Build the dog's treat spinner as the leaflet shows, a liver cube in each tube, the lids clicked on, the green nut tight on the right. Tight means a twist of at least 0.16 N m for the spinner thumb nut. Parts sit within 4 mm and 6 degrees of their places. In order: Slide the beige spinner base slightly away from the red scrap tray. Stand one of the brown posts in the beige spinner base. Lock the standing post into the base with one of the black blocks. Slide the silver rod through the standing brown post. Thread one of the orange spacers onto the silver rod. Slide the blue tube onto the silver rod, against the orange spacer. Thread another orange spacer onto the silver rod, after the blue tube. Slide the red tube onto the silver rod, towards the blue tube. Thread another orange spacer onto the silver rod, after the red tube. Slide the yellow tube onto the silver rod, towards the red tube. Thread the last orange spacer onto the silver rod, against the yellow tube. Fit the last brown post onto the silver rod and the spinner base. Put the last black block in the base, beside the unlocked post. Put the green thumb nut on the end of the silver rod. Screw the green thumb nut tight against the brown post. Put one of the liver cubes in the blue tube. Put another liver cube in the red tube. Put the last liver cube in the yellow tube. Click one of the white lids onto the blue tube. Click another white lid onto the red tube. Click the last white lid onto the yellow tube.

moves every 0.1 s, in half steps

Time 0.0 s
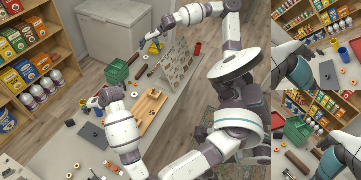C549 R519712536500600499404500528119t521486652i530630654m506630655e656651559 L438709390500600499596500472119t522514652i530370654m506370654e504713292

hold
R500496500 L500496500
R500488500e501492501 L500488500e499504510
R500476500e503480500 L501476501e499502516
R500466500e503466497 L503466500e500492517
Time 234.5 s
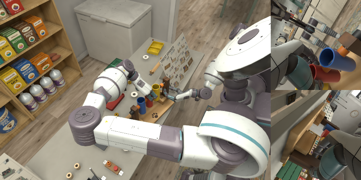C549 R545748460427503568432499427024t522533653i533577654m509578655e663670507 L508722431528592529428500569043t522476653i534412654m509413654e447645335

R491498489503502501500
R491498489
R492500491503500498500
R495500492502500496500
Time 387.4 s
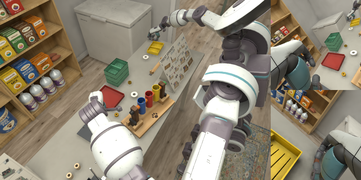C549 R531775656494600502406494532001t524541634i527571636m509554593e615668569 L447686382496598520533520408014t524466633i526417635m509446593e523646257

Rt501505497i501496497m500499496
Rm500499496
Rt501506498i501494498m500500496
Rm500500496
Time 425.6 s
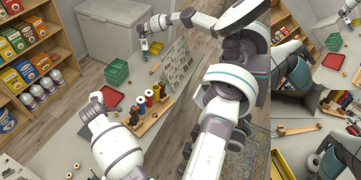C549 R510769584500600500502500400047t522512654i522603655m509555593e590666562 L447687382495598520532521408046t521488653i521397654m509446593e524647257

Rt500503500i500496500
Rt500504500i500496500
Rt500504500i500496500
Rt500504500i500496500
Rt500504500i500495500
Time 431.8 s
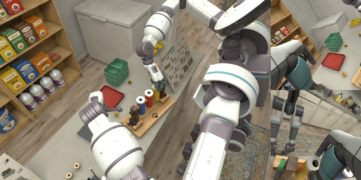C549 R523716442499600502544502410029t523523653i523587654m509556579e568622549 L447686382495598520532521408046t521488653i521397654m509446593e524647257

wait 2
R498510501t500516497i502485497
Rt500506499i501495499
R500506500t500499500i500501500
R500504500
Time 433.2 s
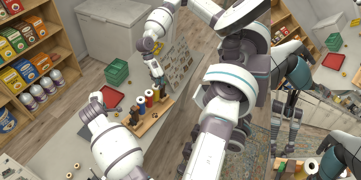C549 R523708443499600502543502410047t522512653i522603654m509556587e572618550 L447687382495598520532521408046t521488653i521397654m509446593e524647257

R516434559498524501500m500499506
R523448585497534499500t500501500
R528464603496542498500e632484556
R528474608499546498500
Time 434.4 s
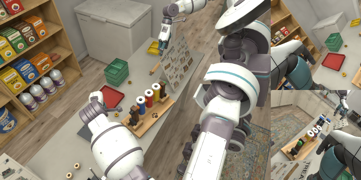C549 R540691505496600496450495414046t521513653i522603654m509555593e654622569 L447686382495598521532521408046t521488653i521397654m509446593e524646257

R535492608495552503500
R539494606496552505500
R539488606496552505500
R541492606496552505500
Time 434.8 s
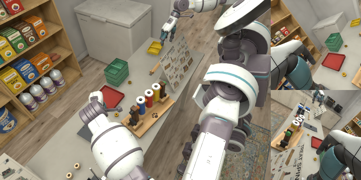C549 R548689527491599494422489438046t521513653i522603654m509555593e680635564 L447686382495598521532521408046t521488653i521397654m509446593e524648257

R541492606494552506500
R542492604495550508500
R545492601495550508500
R545492597497550507500
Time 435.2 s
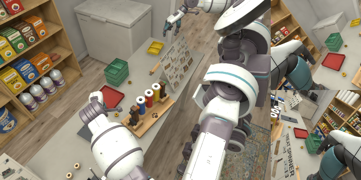C549 R556687548484598493406483471046t521513653i522603654m509555593e699649555 L447687382495598521532521408046t521488653i521397654m509446593e524647257

R538492582497542507500
R527494561499532506500
R514498534499518503500
hold
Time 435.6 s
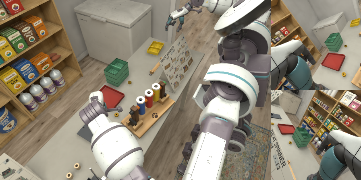C549 R561686559479598495403479490046t521513653i522603654m509555593e707656549 L447686382495598520532521408046t521488653i521397654m509446593e524647257

R498500501
hold
R498500497502498499500t500499500i500501500
R487502473504486495500t500495500i500505500
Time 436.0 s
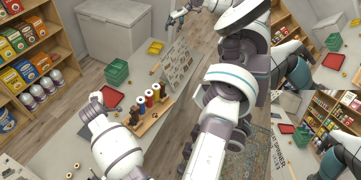C549 R561686559480598495403480489046t521512653i521603654m509555593e707656549 L447686382495598520532521408046t521488653i521397654m509446593e524647257

R475506445506474491500t500494500i500506500
R461510420509462487500
R455512406509454485500
R453512400509450485500
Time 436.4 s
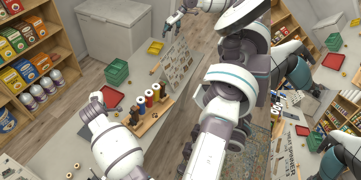C549 R554689542490599498409490461054t521507653i521609654m509555593e697647556 L447687382495598520532521408046t521488653i521397654m509446593e524647257

R455510399509450485500e400432551
R458510396509450487500e392428547
R459508398509448487500e386426537
R461512397507448489500e379434534
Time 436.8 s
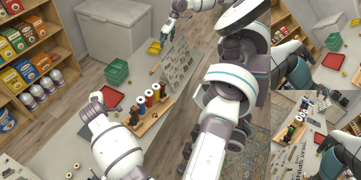C549 R546691521500600503428502430054t521507653i521609654m509555593e675633566 L447687382495598520532521408046t521488653i521397654m509446593e523647257

R460508395506448491500e374438525
R461510394505448492500e367444518
R465514397503448493500e363454511
R465512397501450494500e363460504
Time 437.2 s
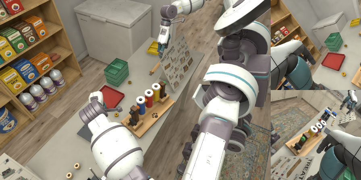C549 R539693500503600508459509409054t521507653i521609654m509555593e648621570 L447687382495598520532521408046t521488653i521397654m509446593e523648257

R465508397500450496500
R467510395498450497500
R465510397498452497500
R468514397496454498500
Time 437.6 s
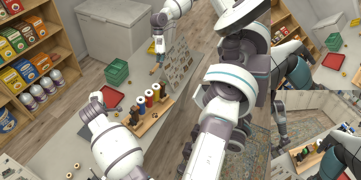C549 R532695479503600509493509401054t521507653i521609654m509555593e619616568 L447686382495598520532521408046t521488653i521397654m509446593e523648257

R470516396494454499500e368502470
R471516398493454500500e373504464
R471518398493456500500e374514459
R471526402491458501500e380530456
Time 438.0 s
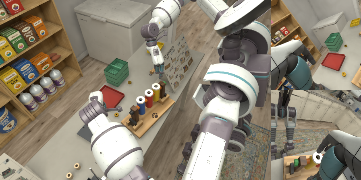C549 R526699457501600505525505403054t521507653i521609654m509555593e591617560 L447686382495598520532521408046t521488653i521397654m509446593e523647257

R474534407491462501500e392536457
R479534426491470501500
R485528446494480502500
R493520474497490502500
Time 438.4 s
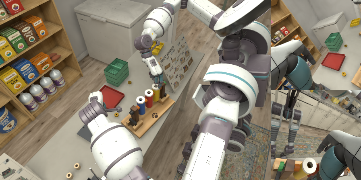C549 R522705443501600501543500410054t521507653i521609654m509555593e572623552 L447687382495598520532521408046t521488653i521397654m509446593e523647257

R499506491498496501500
hold
R501500502
hold
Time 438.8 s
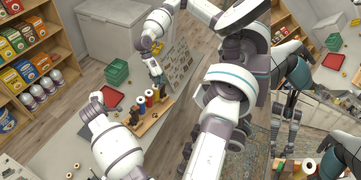C549 R522706443500600500544500410054t521507653i521609654m509555593e571624551 L447686382495598520532521408046t521488653i521397654m509446593e524647257

hold
R504522502t500505500i500495500
R509544504t500507500i500494500
R509556504i500494500
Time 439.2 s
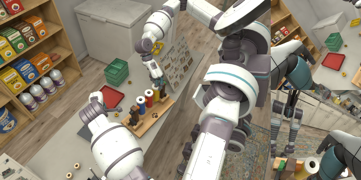C549 R523710443500600500544500410049t521510653i522605654m509555593e571627551 L447687382495598520532521408046t521488653i521397654m509446593e524647257

R503546501t501505500i500494500
R500528500t501504500i500494500
Rt500504500i500495500
Rt500504500i500495500
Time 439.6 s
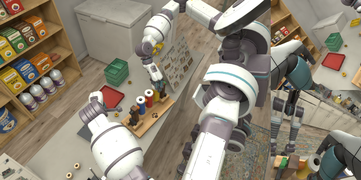C549 R523716443500600500544500410039t522517653i522598654m509555593e570630552 L447687382495598520532521408046t521488653i521397654m509446593e524647257

Rt500504500i500495500
Rt500504500
R500500500t500504500i500496500
Rt500504500i501496500
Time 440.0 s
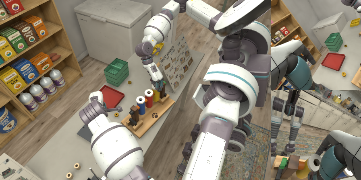C549 R523716443500600500544500410032t521521653i522593654m509555593e570630552 L447687382495598520532521408046t521488653i521397654m509446593e524647257

Rt500504500i500496500
Rt500504500i500496500
Rt500501500i500498500
Rt501507499i501492499m500500498
Rt501514498i502486498m500499496
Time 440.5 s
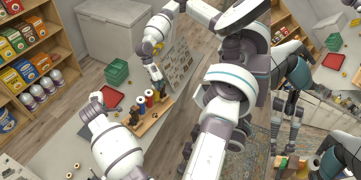C549 R523716443500600500544500410028t522524653i522590655m509555592e570630552 L447687382495598520532521408046t521488653i521397654m509446593e524647257

Rt501516497i502484497
Rt501517497i502483497m500500496
Rm500500496
Rm500500496
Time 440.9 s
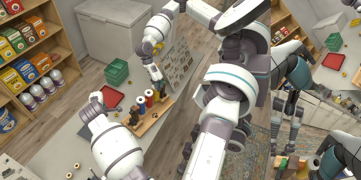C549 R523716443500600500544500410027t522525653i522590655m509554586e570630552 L447687382495598520532521408046t521488653i521397654m509446593e524647257

Rm500500496
R502500503
R503500505m500500496
hold
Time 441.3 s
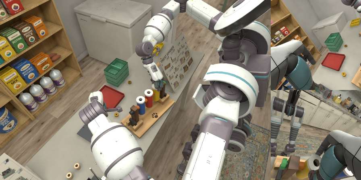C549 R523716444500600500544500410027t521525653i522590655m509554582e571630552 L447687382495598520532521408046t521488653i521397654m509446593e524647257

Rm500500497
Rm500501498
hold
Rt501512498i502487498m500501499
Rt500504499i500496499m500499500
R502498499t500499500i500501500m500499501
hold
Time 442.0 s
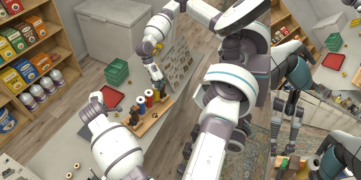C549 R524716444500600500544500410029t521524653i522591655m509554580e571630552 L447687382495598520532521408046t521488653i521397654m509446593e524647257

R500498500t500499500
Rt500499500i500501500
Rt500497500i500503500
R500492500t500493500i499508500m500500504
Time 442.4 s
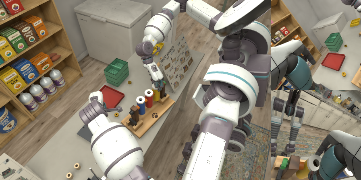C549 R524716444500600500544500410031t521522653i522593655m509554580e571630552 L447687382495598520532521408046t521488653i521397654m509446593e524647257

R500482500t500491500i500510500m500500508
R501458502t500492500i500508500
R504438510500504500500t500496500m500500507
R510428534500514500500m500500505
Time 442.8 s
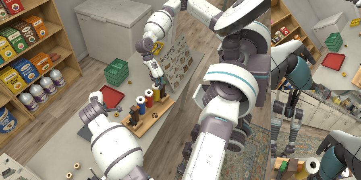C549 R524710444500600500544500410044t521513653i522602655m509554588e573626553 L447687382495598520532521408046t521488653i521397654m509446593e524647257

R516432563500526500500e591458542
R524446591500538500500m500501502e621468553
R529462605497546499500e641482555
R530478611497548499500
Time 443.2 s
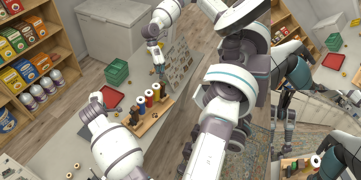C549 R528697461500600500520500402045t521513653i522603655m509554592e596620563 L447687382495598521532521408046t521488653i521397654m509446593e524648257

R528478612500550500500
R530486611499552498500
R532488610498552501500
R533490612498552501500
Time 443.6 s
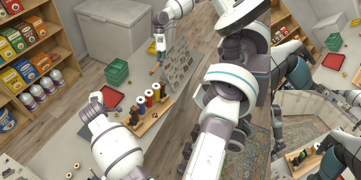C549 R534693484499600498484498401046t521513653i522603655m509555592e628622570 L447687382495598521532521408046t521488653i521397654m509446593e524647257

R535490611497552502500e649524503
R536490612497554502500e645528493
R535490611497554502500e641536487
R536490610497554502500
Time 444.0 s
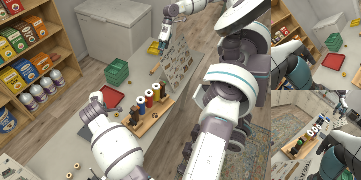C549 R541691506497600496448495415046t521513653i522603655m509555592e659629569 L447686382495598521532521408046t521488653i521397654m509446593e524648257

R539490610496554505500
R541494609496554505500
R541490609494554506500
R542490608495552508500
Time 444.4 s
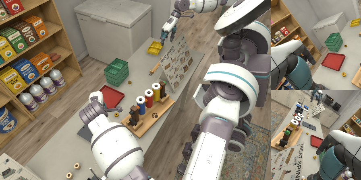C549 R548689529491599494420489441046t521513653i522603655m509555592e684640563 L447686382495598521532521408046t521488653i521397654m509446593e524647257

R544490607495552508500
R546490606495552508500e588556449
R545490601495552508500e576556452
R540490586497542507500
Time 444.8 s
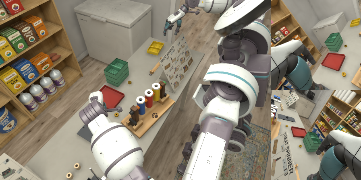C549 R557687551483598494405482475046t521513653i522603655m509555592e702651553 L447687382495598520532521408046t521488653i521397654m509446593e524648257

R531492563499532506500
R515496535499518503500
hold
hold
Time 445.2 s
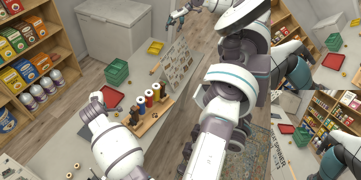C549 R561686559480598495403479490046t521513653i522603655m509555592e708655549 L447686382495598520532521408046t521488653i521397654m509446593e524647257

hold
hold
hold
hold
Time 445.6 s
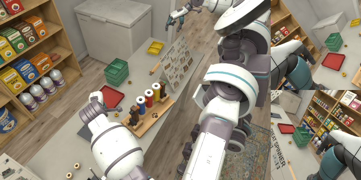C549 R561686559480598495403480490046t521513653i522603655m509555592e707655549 L447686382495598520532521408046t521488653i521397654m509446593e524647257

hold
hold
hold
hold
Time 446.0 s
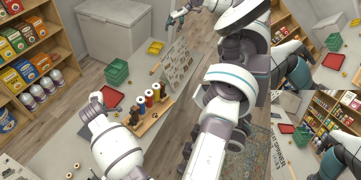C549 R561686559480598495403480490046t521513653i522603655m509555592e707655549 L447687382495598520532521408046t521488653i521397654m509446593e524647257

hold
hold
hold
hold
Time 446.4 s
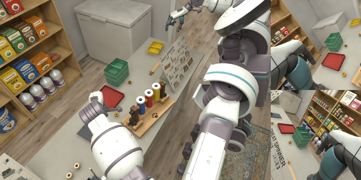C549 R561686559480598495403480490046t521513653i522603655m509555592e707655549 L447687382495598520532521408046t521488653i521397654m509446593e524647257

done
